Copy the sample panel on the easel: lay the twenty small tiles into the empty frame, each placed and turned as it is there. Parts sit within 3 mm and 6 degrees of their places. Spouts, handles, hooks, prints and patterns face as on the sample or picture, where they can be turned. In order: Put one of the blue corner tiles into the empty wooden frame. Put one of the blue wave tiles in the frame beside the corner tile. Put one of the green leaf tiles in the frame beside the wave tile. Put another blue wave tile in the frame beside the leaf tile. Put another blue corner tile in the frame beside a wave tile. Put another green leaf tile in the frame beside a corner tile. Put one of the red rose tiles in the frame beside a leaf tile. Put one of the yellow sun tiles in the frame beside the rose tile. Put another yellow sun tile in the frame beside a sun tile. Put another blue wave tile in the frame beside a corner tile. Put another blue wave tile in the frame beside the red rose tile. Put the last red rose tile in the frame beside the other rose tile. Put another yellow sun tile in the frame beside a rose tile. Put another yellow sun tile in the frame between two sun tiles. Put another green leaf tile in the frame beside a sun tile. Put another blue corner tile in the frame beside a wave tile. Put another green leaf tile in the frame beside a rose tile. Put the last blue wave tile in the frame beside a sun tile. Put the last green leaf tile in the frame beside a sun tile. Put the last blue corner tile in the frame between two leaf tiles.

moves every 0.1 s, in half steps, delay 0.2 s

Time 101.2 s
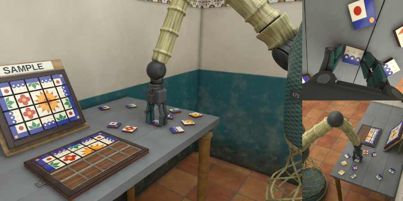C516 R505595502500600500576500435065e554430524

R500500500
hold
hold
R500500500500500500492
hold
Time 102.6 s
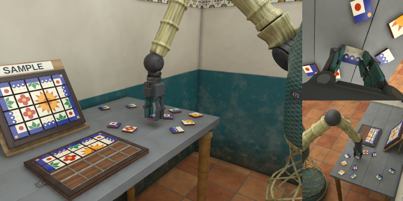C516 R499584493500600501576501435049e557426520

R424496381
R423498379501498504500
R424500381
R422500381501498504500
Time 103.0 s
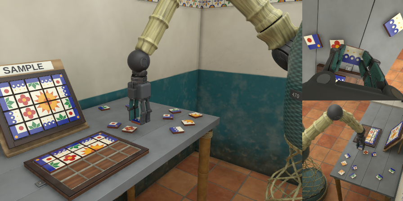C516 R483582468498600502577503436049e548431502

R422500381
R422500381501500504500e461552422
R422502381501500504500
R422502381501498504500
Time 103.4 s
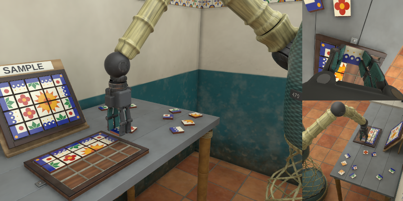C516 R466582442497600503577504437049e539441484

R421502379502498506500
R422504381
R429508393501498504500
R440512409499498504500
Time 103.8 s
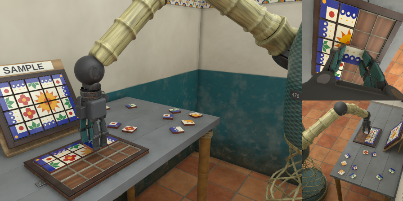C516 R449582416495600505578507437049e532456465

R457514438
R473514464
R487510485501500502500
R495506497501500502500
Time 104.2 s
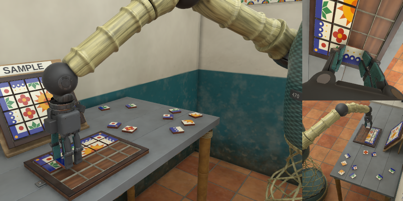C516 R438584398494600505578508438049e528469454

hold
hold
R501498502
hold
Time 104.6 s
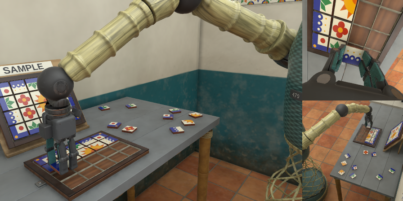C516 R437586397493600505578509438049e528470453

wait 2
R500506500
R500514500
R500518500
R500518500
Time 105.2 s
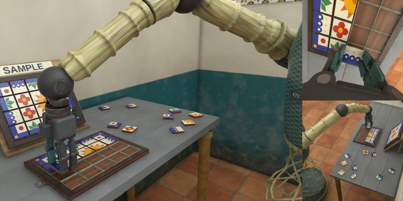C516 R437587397493600505578509438049e528470453

R500514500
R500510500
hold
R501502498500502500515
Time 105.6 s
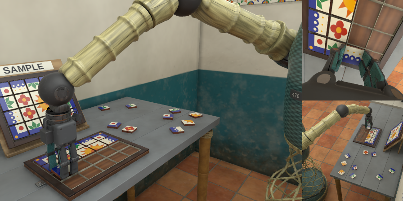C516 R437590398493600505578509438049e527472453

hold
hold
hold
hold
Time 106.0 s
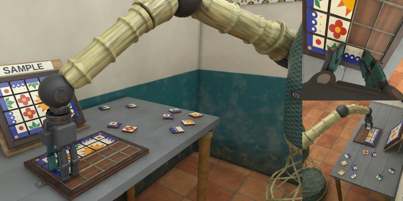C516 R437591397493600505577509437065e527473452

hold
R500492500
R501486504
R506476515500498500500
R515470529500496500500
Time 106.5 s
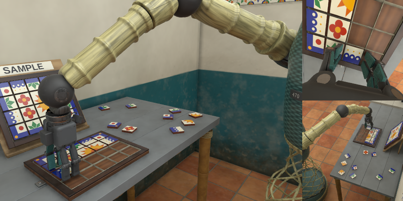C516 R437590397493600505577509437065e527471453

R527466559499494498500e510444555
R541470590499492496500e511434582
R549480617499490496500
R556492629499488496500
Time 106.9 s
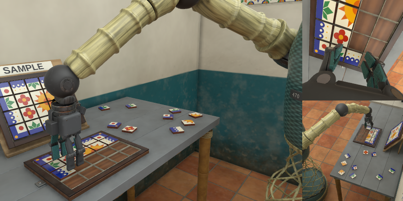C516 R441584407493600505580508440065e530460464

R559496631498488494500
R559498633498488494500
R559500633498488494500
R560500635498488494500e527466615
